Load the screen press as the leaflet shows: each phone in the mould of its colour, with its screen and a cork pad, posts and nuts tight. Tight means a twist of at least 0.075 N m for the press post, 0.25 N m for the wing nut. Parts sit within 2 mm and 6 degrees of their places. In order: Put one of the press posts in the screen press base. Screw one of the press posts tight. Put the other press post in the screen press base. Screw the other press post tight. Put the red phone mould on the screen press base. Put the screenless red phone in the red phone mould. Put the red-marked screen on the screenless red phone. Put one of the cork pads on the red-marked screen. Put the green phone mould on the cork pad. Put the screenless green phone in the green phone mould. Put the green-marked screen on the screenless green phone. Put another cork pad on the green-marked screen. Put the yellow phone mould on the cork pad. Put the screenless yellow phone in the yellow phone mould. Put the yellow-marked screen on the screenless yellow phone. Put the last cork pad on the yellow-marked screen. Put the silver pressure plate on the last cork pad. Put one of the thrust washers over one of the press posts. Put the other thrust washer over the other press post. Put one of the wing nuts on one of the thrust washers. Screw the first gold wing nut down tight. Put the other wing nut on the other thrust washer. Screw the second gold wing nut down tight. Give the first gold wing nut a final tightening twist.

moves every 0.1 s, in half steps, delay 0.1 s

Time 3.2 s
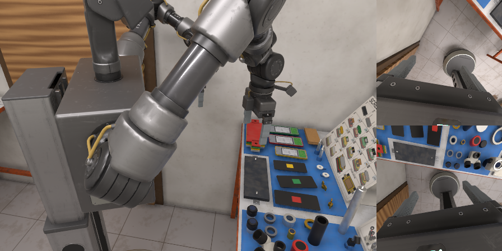C532 R554615419500600500519500402110e528513366 L514641525500600500519500402110e466541547

hold
R500496500 L500496500
R500488500e500490500 L500488500e500490500
R500478500e500478500 L500478500e500478500
R500466500e501464502 L499466498e501466502
R499458498e500456500 L499458498e500456500
R499448498e498450497 L500448500e499450498
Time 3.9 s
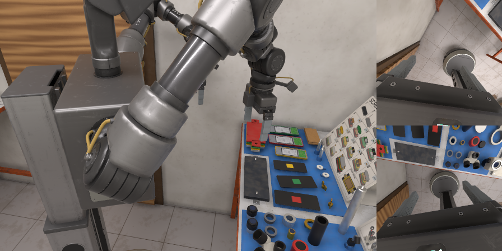C532 R554610419500600500520500402110e527507366 L514636525500600500519500402110e465534547

R499442498e495450496 L500442500e496448498
R500446500e496452498 L500446500e496452498
R500452500e499454498 L499452498e499454498
R500460500e503458500 L500460500e503458500
R500458500e503456500 L500458500e501456502
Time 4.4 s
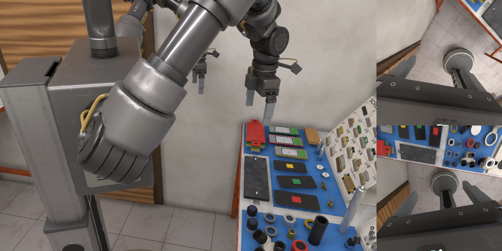C532 R554597419500600500520500402110e527495365 L514623525500600500519500402110e465522547

R502456499e501454502 L500456500e500454500
R500454500e500454500 L499452498e500454500
R499452498e500454500 L499452498e500454500
R499452498e499454498 L500452500e500454500
R502456499e500456500 L500456500e502456499
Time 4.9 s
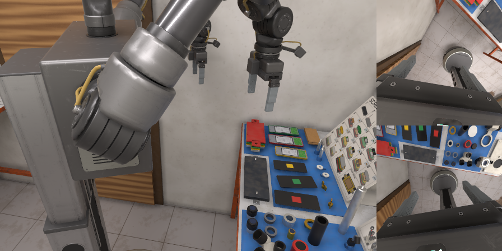C532 R554585419500600500520500402110e527483365 L514611525500600500519500402110e465511547

R500458500e500456500 L502456499e500456500
R500458500e501456502 L502458499e500456500
R500454500e500454500 L500454500e500454500
R500454500e500454500 L498454501e500454500
R499454498e500454500 L499454498e500456500
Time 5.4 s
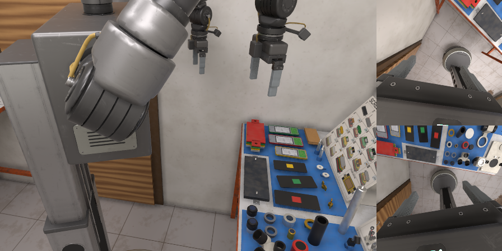C532 R554574419500600500520500402110e527472365 L514600525500600500519500402110e465499547

R499454498e500454500 L500454500e500456500
R500456500e500456500 L500456500e500456500
R500464500e504460502 L500464500e503460500
R500474500e505466504 L500474500e507466502
R500484500e504478502 L500484500
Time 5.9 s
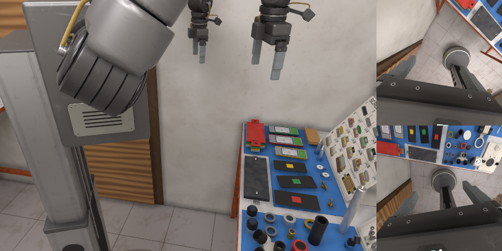C532 R554564419500600500520500402110e527462365 L514590525500600500519500402110e465489547

R500494500 L500494500
hold
hold
hold
hold
B500500505
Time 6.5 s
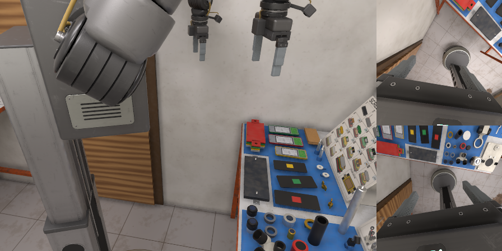C532 R554563419500600500520500402110e528461366 L514589525500600500519500402110e466488547

B500500513
B500500524
B500500534
L497500502 B500500543
L494500502 B500500551
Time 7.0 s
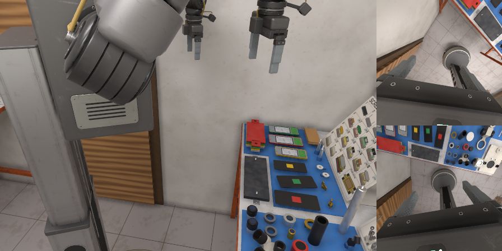C532 R553563427500600500527500404110e530461374 L505589530500600500527500404110e452488549

R497500502 B500500559
R498500501 B500500566
B500500572
R498498501 B500500576
B500500580
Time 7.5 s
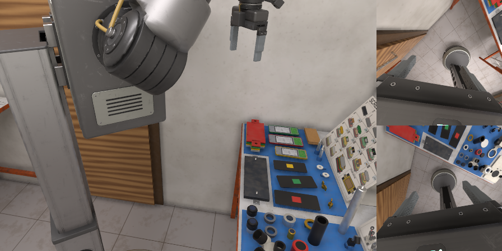C532 R543563452500600500548500412110e533461396 L472589541500600500548500412110e415488547

L497500500 B500500584
B500500585
B500500586
B500500585
B500500582
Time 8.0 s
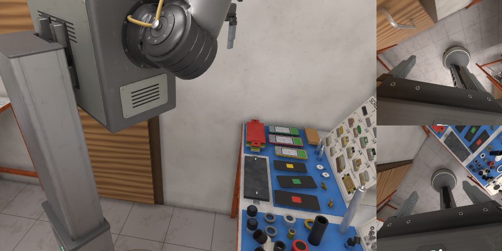C532 R522563480500600500572500431110e530461424 L428589544500600500572500431110e371488532

B500500579
L502498499 B500500574
B500500567
B500500562
B500500554
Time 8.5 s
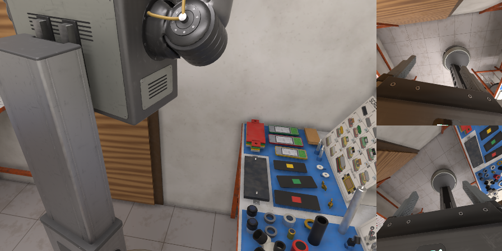C532 R497563498500600500588500453110e520461445 L389589535500600500588500453110e339488509

R503500498 B500500547
L503498500 B500500538
B500500527
R504500499 B500500518
L506500501
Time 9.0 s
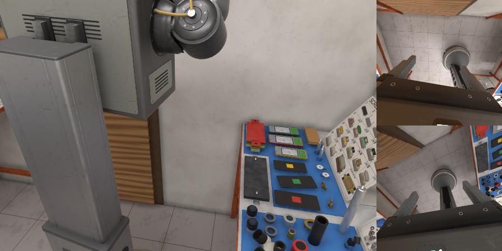C532 R482563505500600500594500466110e514461455 L371589526500600500594500466110e326488495

hold
hold
R503500500
hold
hold
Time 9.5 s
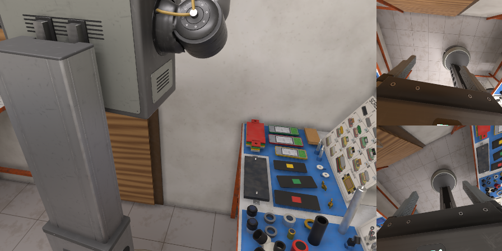C532 R482563505500600500594500466110e514461455 L370589526500600500594500466110e326488495

hold
L500500500
L502502503502500499500
L502506506504502495500
L502512509507504490500
